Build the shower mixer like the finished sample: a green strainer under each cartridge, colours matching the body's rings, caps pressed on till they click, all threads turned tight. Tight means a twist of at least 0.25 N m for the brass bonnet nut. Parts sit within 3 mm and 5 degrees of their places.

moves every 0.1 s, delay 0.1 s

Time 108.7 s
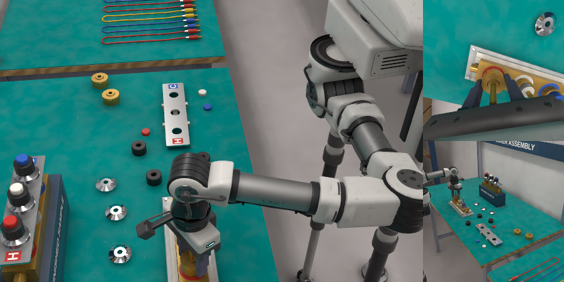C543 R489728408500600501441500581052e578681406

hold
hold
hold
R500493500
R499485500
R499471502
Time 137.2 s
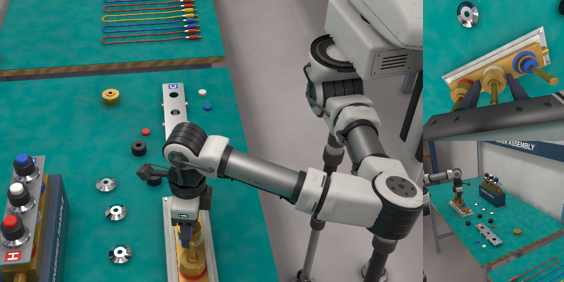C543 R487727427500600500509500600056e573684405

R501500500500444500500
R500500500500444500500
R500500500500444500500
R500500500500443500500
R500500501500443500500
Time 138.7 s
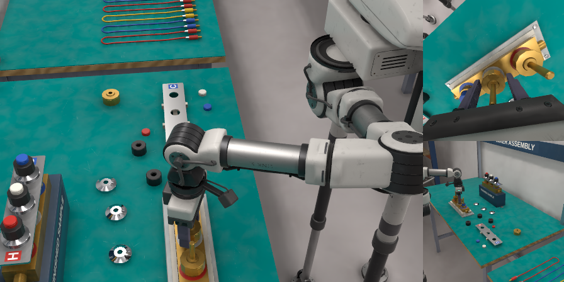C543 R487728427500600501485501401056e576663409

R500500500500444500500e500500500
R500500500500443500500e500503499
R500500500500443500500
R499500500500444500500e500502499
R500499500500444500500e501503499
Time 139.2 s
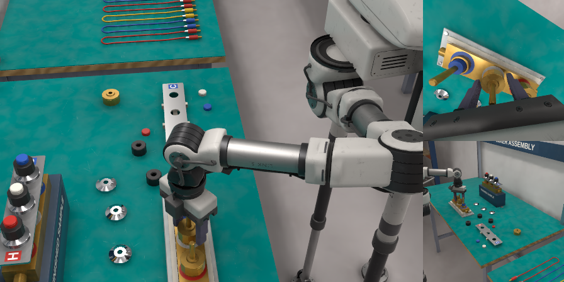C543 R487728427500600501577500436056e576662410

R500500500500443500500e501498501
R500500500499443500500e500501500
R500500500499444500500
R500500500500444500500e500500500
R500500500500443500500e500502499
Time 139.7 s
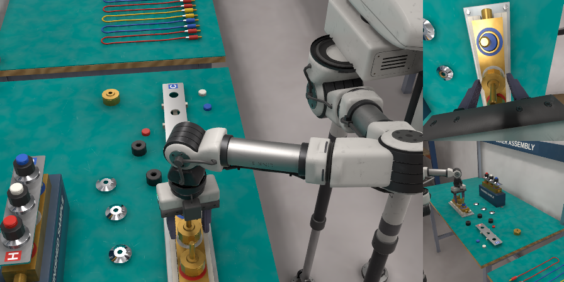C543 R487727427500600500594500533056e576663410

R500500500500447500480
R500500500500464500500
hold
R500500500500517500500
R500500500500543500500
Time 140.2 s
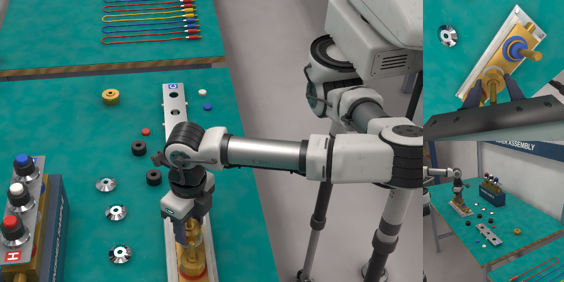C543 R487727427500600500559500581047e576661410

R500501500500555500500e500521493
R500501500500557500500
R500501500500558500500
R500501500500558500500
R501501500500557500500
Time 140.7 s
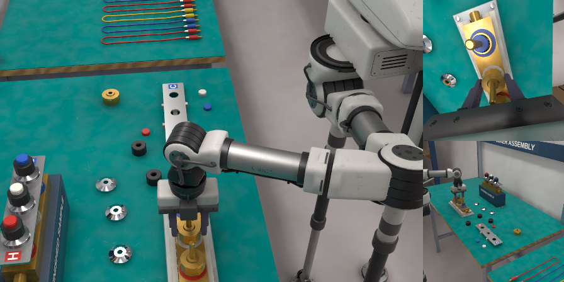C543 R487727427500600500600500494047e575669408

R501501500500557500500
R501501500500558499500e498518496
R501501500500558499500
R501501500500557499500
R501501500500557499500
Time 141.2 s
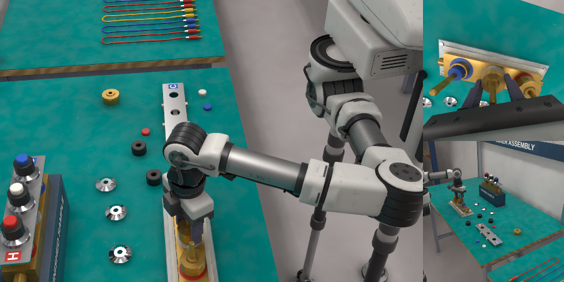C543 R486727427500600500545500411047e575677406

R502501500500557500500
R502501500500558500500
R502501499500558499500
R501501499500557499500e499494501
R501501499500557500500
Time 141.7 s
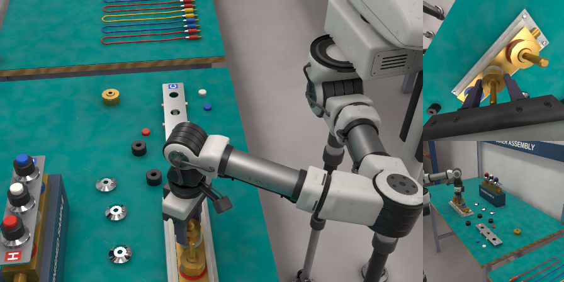C543 R486727427500600501445500417047e574683405

R501501499500557500500
R501501499500557500500
R501501499499558500500e500493501
R501501499499558500500
R501501498500555500500
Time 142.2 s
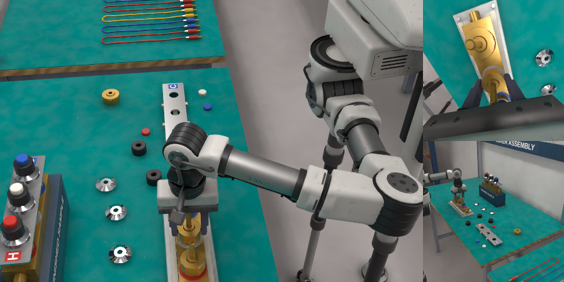C543 R487728427500600501400500506047e574682405

R501501499500544500500
R500501499500531500500
R500501499500525500500
R500501499500524500500e501499500
R500501499500524500500e504489501
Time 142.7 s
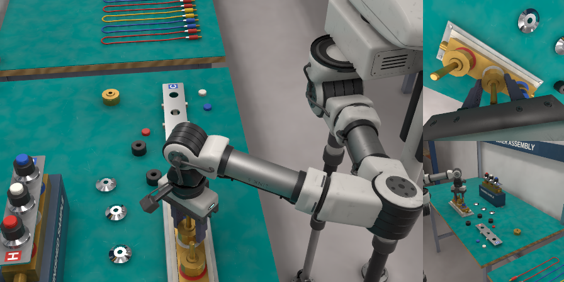C543 R487728427500600500425500567047e573684405

R501501499500524500500e504485502
R501500499500524500500
R501500499500523500500
R501500499500516500500
R501500500
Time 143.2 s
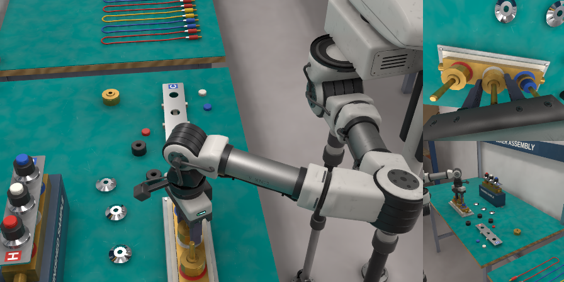C543 R487728427500600501456499590047e574681405

hold
hold
R501500499500502500510
hold
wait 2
R500500500
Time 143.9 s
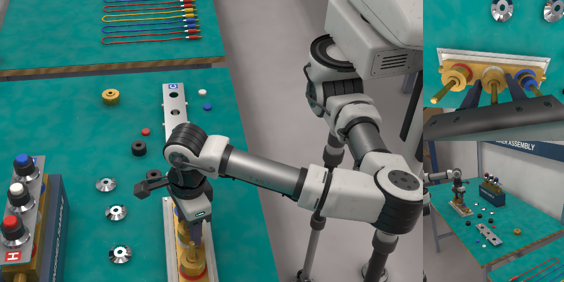C543 R487728427500600501459499591056e574681405

hold
hold
hold
R500493500
R500485500
R500472500
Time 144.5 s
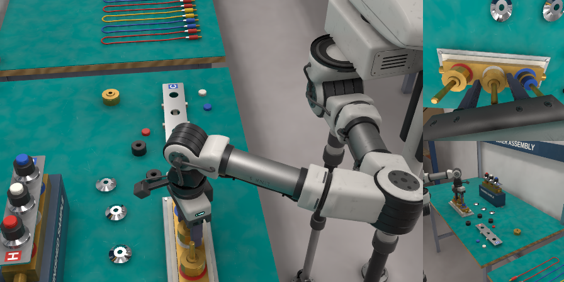C543 R487727427500600501460499592056e574681405

R500464502e499472505
R497463508500496500500e497461508
R492467516500491500509e491465508
R486476530500483500500e481470508
R481485542500476500500e473474508
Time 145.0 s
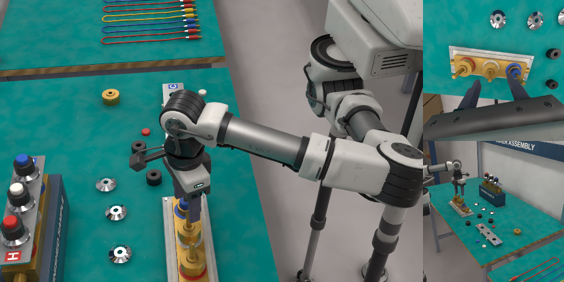C543 R485710430500600500455500589056e572667408

R479492548500473500500e468475510
R478497550500472500500e463486508
R478502550500471500500e458498505
R477504551501471500500e452507505
R478506550501472500500e454503509
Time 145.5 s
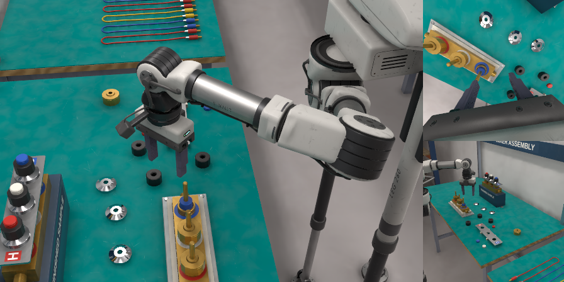C543 R475706454500600500419500558065e554657412

R478508549500472500500e453505512
R478508549500471501500e455501516
R478509550500471501500e454503519
R479510550500472500500e454505521
R478511550501472500500e456503525
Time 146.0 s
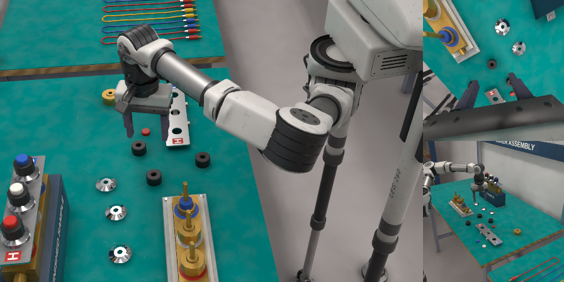C543 R463710480500600500400500510065e529659419

R478512549501472501500e457508526
R479512548500472501500e458509529
R479513548500472500500e462502533
R479513549500472500500
R479514549500472501500
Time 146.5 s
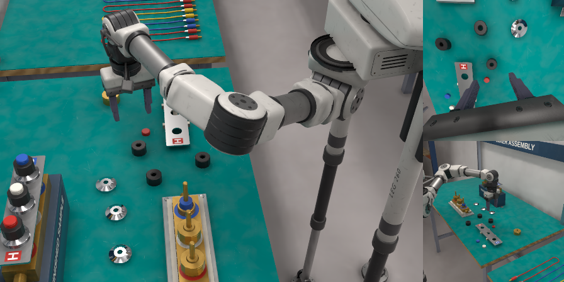C543 R451716506501600500408501460065e506661434

R479515548500472501500e466514538
R478515548501472501500e468519538
R478516548501473500500
R479516547500473500500
R480517546500473501500
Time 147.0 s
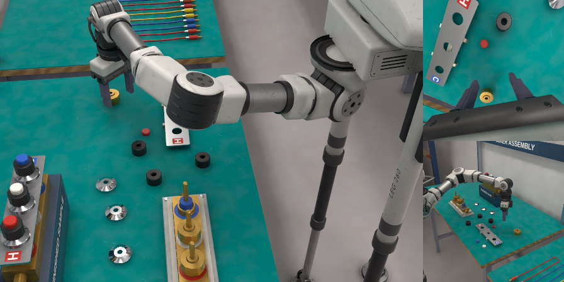C543 R440724532501600500440501420065e489666456

R482517541500476501500
R485516534501481501500
R490513522501487501500
R494509512500492501500
R497504505
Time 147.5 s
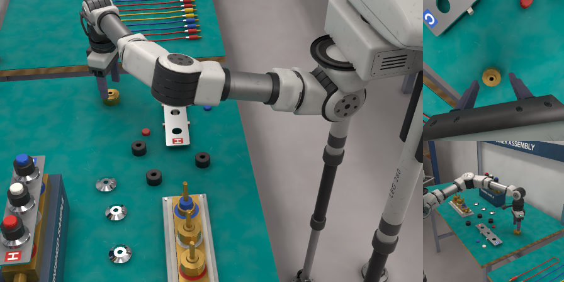C543 R432733552500600501474501403065e480670475

hold
hold
hold
hold
R500504500
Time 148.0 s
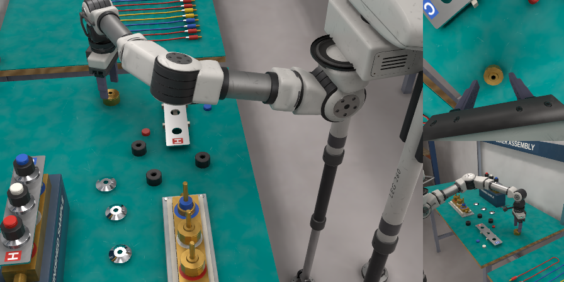C543 R431734553500600500477500403065e480670477

R500509500
R500514499500500499500
R500517499
R500514500
R500509500
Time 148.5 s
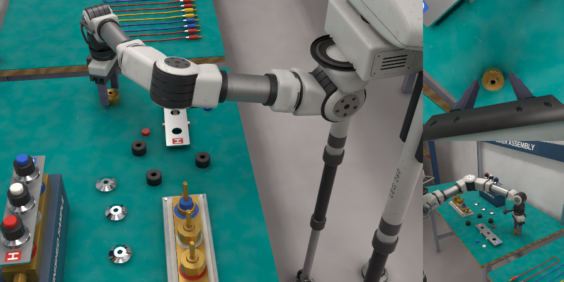C543 R431740553501600500477501403065e479673476

R500504500
R500502500
hold
R500500500500500500470
R500500500
hold
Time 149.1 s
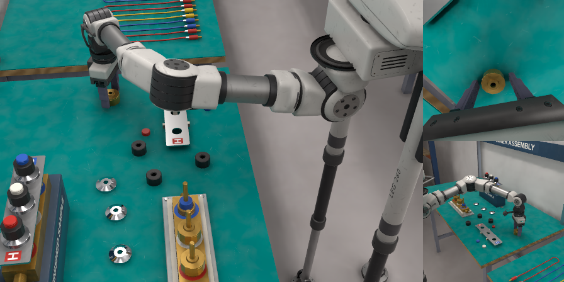C543 R431742553501600500477501403065e479674477

hold
hold
hold
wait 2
R501494498500499500500
R503487494500496500500
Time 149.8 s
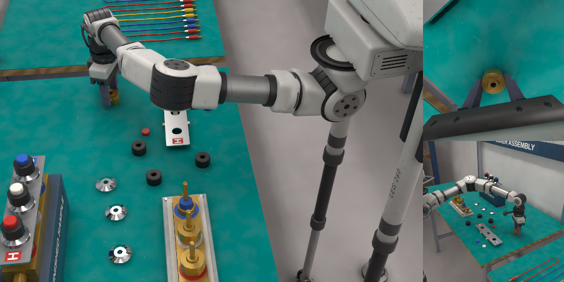C543 R431741553501600500477501403046e479674476

R508479483500488500500
R514475472500480500500
R519475462500474500500
R521477457500471500500
R523479454500470499500e524486456
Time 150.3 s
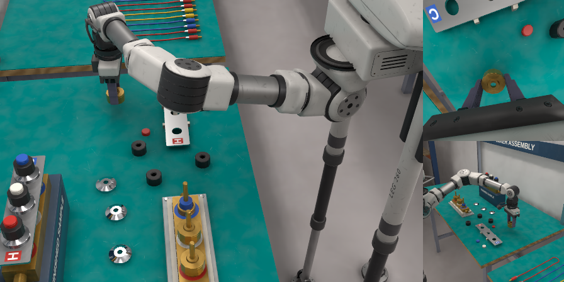C543 R438730539500600501509501400046e485666465

R523480453500469499500e525494455
R523482453500468499500e526501456
R523483453500468499500e529502457
R523484453500468499500e532499460
R523484452499468499500e533503462
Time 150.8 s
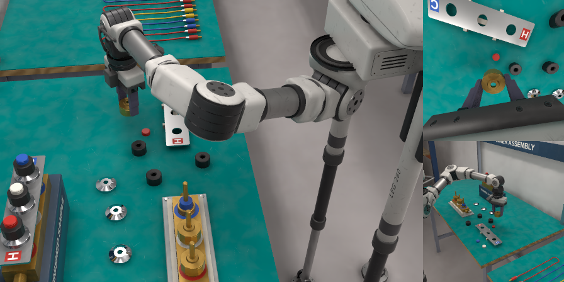C543 R450721515500600501561501421046e499662442

R524484452499468499500e537501464
R524485452500468500500e542495467
R524486452500468500500
R523486452500467499500
R523487452500467499500e545498476
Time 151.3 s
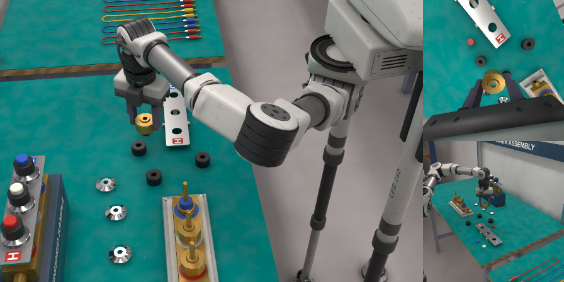C543 R463713490500600501595501468046e520660423

R524488451500468499500e544508476
R524489451500468499500e546505480
R524489451499467500500e550496486
R524490452499467500500
R524492453500468499500
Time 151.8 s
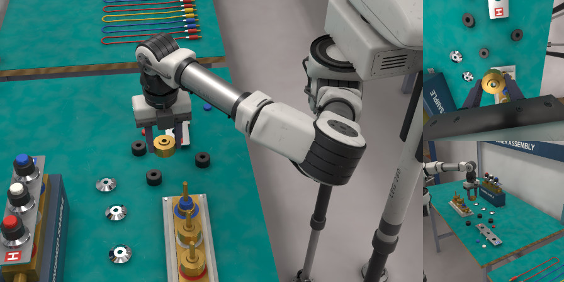C543 R475707464500600500596500528046e546660412

R521495457500472499500
R518498463500476500500
R512502475499484500500
R507505486499491500500
R502504495500496500500
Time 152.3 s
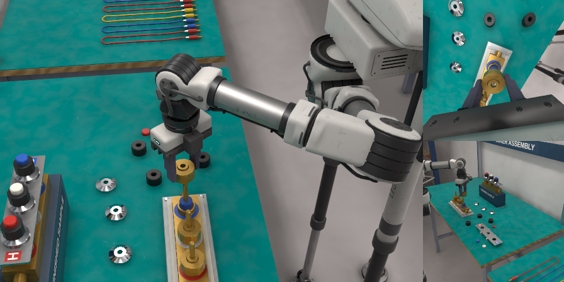C543 R484706446500600500576500565046e567657411

hold
R500500500
hold
hold
R501505500
R501511500500501500500e499508497
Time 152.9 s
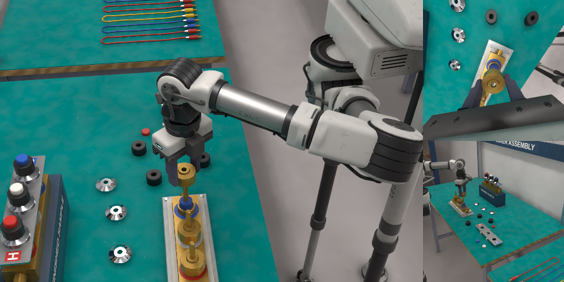C543 R485707445500600501574500567046e568658411

R501515500
R500517500
R500515500
R500512500
R500514500
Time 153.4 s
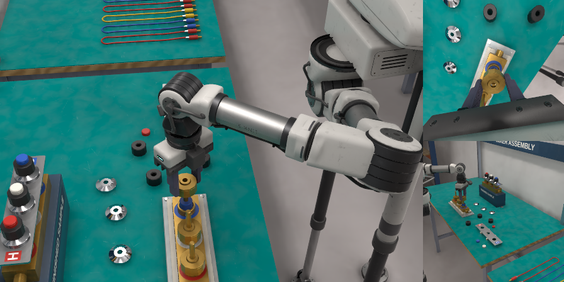C543 R485715445500600501575500566046e568662409

R500519500
R500522500
R500521500
R500515500
R500509500
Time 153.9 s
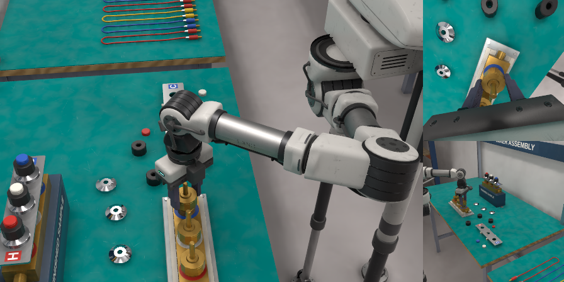C543 R485725445500600501575500566046e568665408

hold
hold
hold
R500501500500522499500
R500501500500545499500e496518495
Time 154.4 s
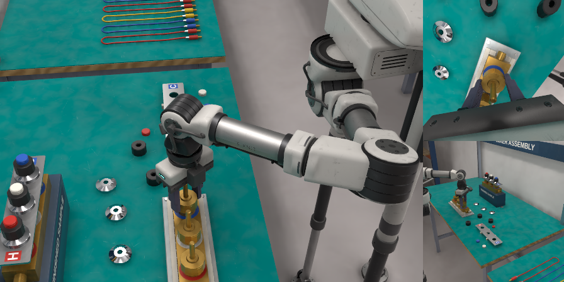C543 R485726445500600501577500564046e568666408

R500501500500555500500
R500501500500556500500
R500501500500556500500
R500501500500556500500
R500501500500556500500e496518497
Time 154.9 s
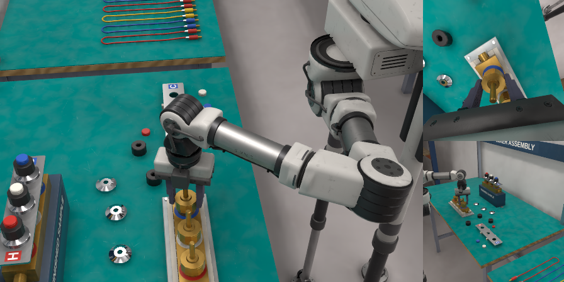C543 R485726445500600500596500471046e566675406

R500501500500553500500
R501501500500541500500
R501501500500527500500
R501501500500520500500
R501501500500519500500
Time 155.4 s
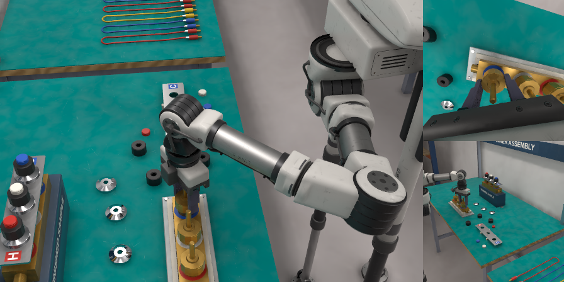C543 R485726445500600500551500414046e565681405

R501501500500519500500e500497501
R501501500500521500500e504490501
R501501500500533500500
R501501499500547500500
R501501499500554500500e500507499
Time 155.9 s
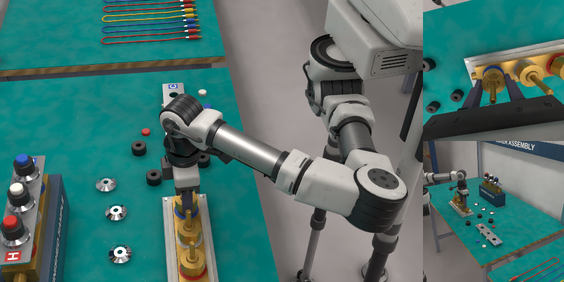C543 R485726445500600500505500400046e565680405

R501501499500555500500e502494501
R501501499500555500500
R501501499500556500500
R501501499500556500500e502499500
R501501499500556500500e501495501
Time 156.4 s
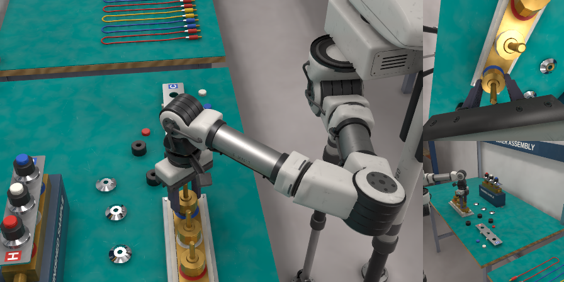C543 R485726445500600500418500442046e565682405

R501501499500555500500
R500501499500555500500e500506499
R500501499500556500500e501494501
R500501499500554500500
R500501499500541500500
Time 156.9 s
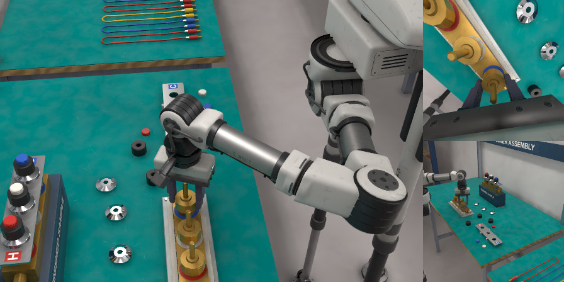C543 R485727445500600500408500539046e565680405

R500501499500527500500
R500501499500520500500
R500501499500518500500
R500501499500518500500
R500501499500521500500e502492501
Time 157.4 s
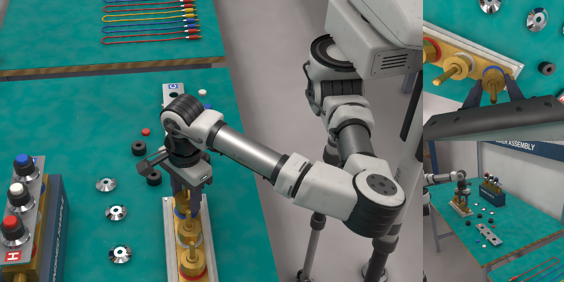C543 R485727445500600500435500576046e565683405

R500501499500533500500e504489501
R500501499500546500500
R500501499500554500500
R500502499500552500510
R500502499500536499500
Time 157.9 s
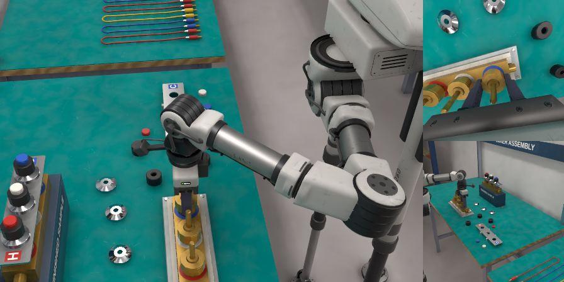C543 R485727445500600500504500600046e565683405

R500502499500518499500
R500502500500506500500
hold
R500500500
hold
hold
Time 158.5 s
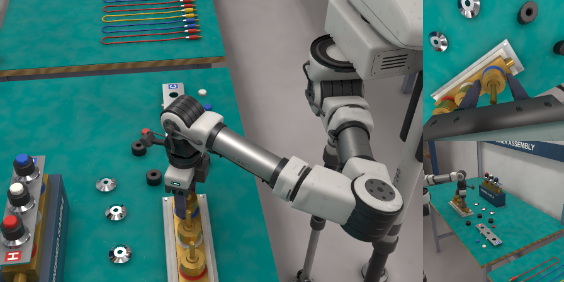C543 R485727445500600500528500596056e564685404

hold
R500499500500478500500
R500499500500455500500
R500500500500445500500
R500500500500444500500
R500500500500444500500
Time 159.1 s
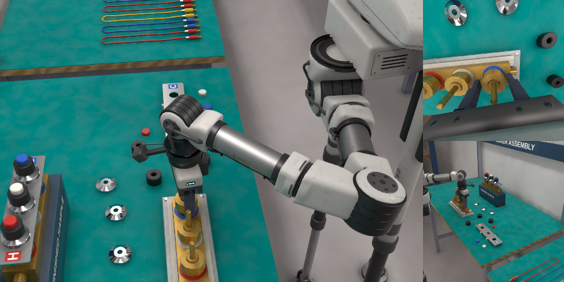C543 R485727445500600500467500595056e565682405

R500500500500444500500
R500500500500444500500
R500500500500444500500
R500500500500444500500e504481504
R500500500500444500500
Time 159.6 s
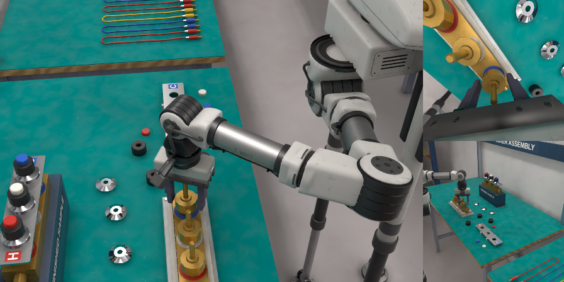C543 R485727445500600500402500521056e566674406

R500499500500444500500
R500499499500444500500
R500500500500445500500
R500500500500445500500e501491503
R500500500500444500500e501498500
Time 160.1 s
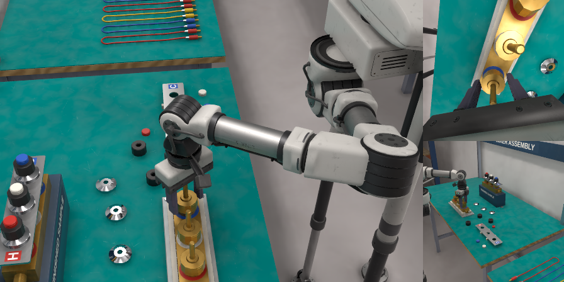C543 R485727445501600500430501428056e568664409

R500500500500444501500
R500500500500444500500e500501500
R500500500500444500500e499502500
R499501500500444500500e499503499
R500500500499444500500e499500500
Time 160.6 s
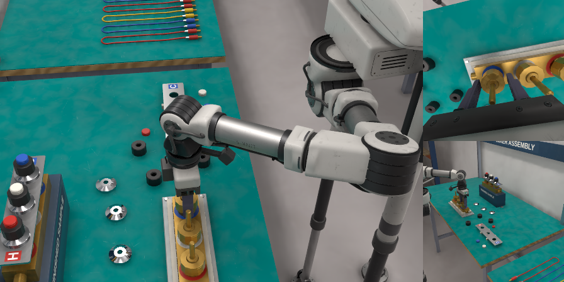C543 R485727445500600501525501403056e568663409

R501500501500444500500e500499501
R500500500500444500500e500503499
R500500500500444500500
R500500500500444500500e499503499
R500500500500444500500e500502499
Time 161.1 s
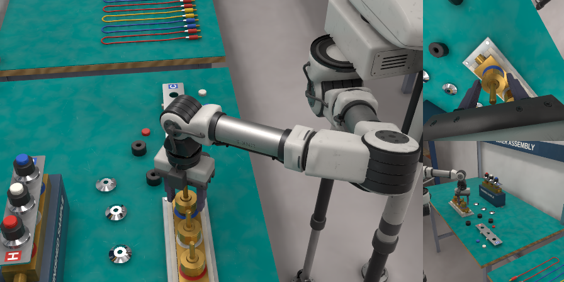C543 R485727445500600500596500471056e568662409

R500500500500445500500
R500500500500445500500e500498501
R500500500500447500480e500501500
R500500500500463500500
R500500500500486499500
